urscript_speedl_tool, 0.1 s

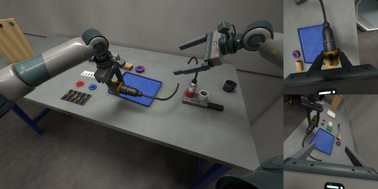R 165 307 530, -69 56 45, 28 -36 89, 128. L -109 444 490, 17 97 19, -36 24 -90, 54. Camera 1385, 0 70 71, 100 0 0

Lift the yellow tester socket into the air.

speedl(in_tool([0.032, -0.020, 0.046, 0.01, -0.10, -0.13]), a=5) # right
rq_move(0) # right
speedl(in_tool([-0.027, -0.019, -0.007, 0.13, -0.01, -0.13]), a=5) # left
rq_move(166) # left
